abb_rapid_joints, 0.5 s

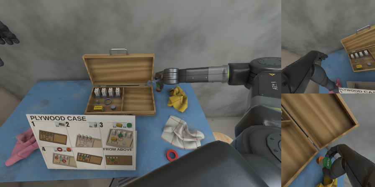R joints 81 64 -103 113 -150 63 -105, 486 -334 126, 8 -18 -98, 99 -13 10, 33, tips 15 23 124, 24 71 125, 7 71 125, -10 43 56, -22 42 51. L joints 101 42 -55 104 74 -110 54, 456 195 495, 0 0 -100, -100 0 0, 96, tips 15 12 123, 21 -106 124, 4 -106 125, -13 -107 122, -28 -104 102. Torso joints 342. Base. Head -22 50. Camera 69 -30 649, 59 -24 -77, -37 -93 0
T_ROB_R: MoveAbsJ [80.6,64.2,-103.0,112.7,-149.8,62.9,-105.1], vmax, fine, tool0;
T_ROB_R: g_MoveTo 33.4;
T_ROB_R: Set_thumb [14.9,22.6,124.2];
T_ROB_R: Set_index [23.9,70.9,125.3];
T_ROB_R: Set_middle [6.6,71.2,124.8];
T_ROB_R: Set_ring [-10.1,43.3,55.8];
T_ROB_R: Set_little [-21.9,41.7,50.9];
T_ROB_L: MoveAbsJ [100.9,41.7,-54.6,104.3,74.2,-110.3,53.7], vmax, fine, tool0;
T_ROB_L: g_MoveTo 96.0;
T_ROB_L: Set_thumb [15.1,12.0,123.1];
T_ROB_L: Set_index [21.1,-105.7,124.2];
T_ROB_L: Set_middle [4.0,-106.2,125.3];
T_ROB_L: Set_ring [-12.5,-106.9,121.5];
T_ROB_L: Set_little [-28.1,-104.4,102.2];
Set_torso [342.3];
Set_base [0.0,0.0,0.0];
Set_head [-22.0,50.0];

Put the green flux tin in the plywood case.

T_ROB_R: MoveAbsJ [81.3,53.4,-104.0,114.8,-150.5,62.0,-108.4], vmax, fine, tool0;
T_ROB_R: g_MoveTo 18.5;
T_ROB_R: Set_thumb [16.0,38.7,120.4];
T_ROB_R: Set_index [22.7,61.8,123.3];
T_ROB_R: Set_middle [6.4,62.8,122.2];
T_ROB_R: Set_ring [-10.2,43.5,55.6];
T_ROB_R: Set_little [-21.5,41.7,50.9];
